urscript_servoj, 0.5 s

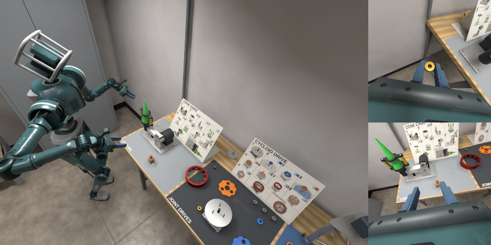R joints 101 102 -95 122 -73 43 -20, 434 -353 299, 67 46 -58, 57 -83 0, 53. L joints -4 29 6 136 -154 79 12, 444 292 166, 76 -6 -64, -9 -100 -1, 23. Torso joints 484. Base. Camera 648 -1077 1088, 14 73 -67, 99 -14 5
servoj([1.7552, 1.7732, -1.6571, 2.1358, -1.2693, 0.7500, -0.3474]) # right
rq_move(133) # right
servoj([-0.0700, 0.5032, 0.1122, 2.3714, -2.6915, 1.3854, 0.2145]) # left
rq_move(201) # left
set_torso([0.484])
set_base([0.000, 0.000, 0.0000])

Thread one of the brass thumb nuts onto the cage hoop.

servoj([1.7556, 1.7759, -1.6571, 2.1373, -1.2684, 0.7494, -0.3490]) # right
servoj([-0.0698, 0.5030, 0.1117, 2.3733, -2.6930, 1.3873, 0.2156]) # left
rq_move(224) # left
set_base([0.006, -0.055, 0.1415])
